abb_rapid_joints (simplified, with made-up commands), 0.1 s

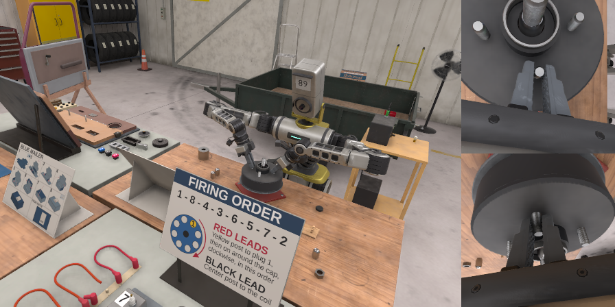R joints 112 65 -99 129 -58 71 140, 313 -139 141, -9 45 -89, -98 -19 0, 12. L joints 107 35 -95 127 -71 51 -9, 291 -29 140, -8 -57 -82, -99 14 0, 12. Torso joints 321. Base. Camera 1434 422 865, -75 -46 -47, -55 83 6
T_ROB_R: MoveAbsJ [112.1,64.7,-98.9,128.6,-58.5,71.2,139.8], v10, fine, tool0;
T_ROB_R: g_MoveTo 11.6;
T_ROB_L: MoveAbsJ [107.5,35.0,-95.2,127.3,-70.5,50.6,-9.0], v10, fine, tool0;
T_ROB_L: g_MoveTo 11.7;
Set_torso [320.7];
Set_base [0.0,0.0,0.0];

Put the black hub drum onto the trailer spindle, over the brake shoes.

T_ROB_R: MoveAbsJ [111.5,65.0,-99.1,128.7,-58.5,70.7,139.0], v30, fine, tool0;
T_ROB_R: g_MoveTo 0.1;
T_ROB_L: MoveAbsJ [107.0,35.1,-95.3,127.3,-70.6,50.5,-9.8], v20, fine, tool0;
T_ROB_L: g_MoveTo 0.0;
Set_base [0.1,0.0,0.0];
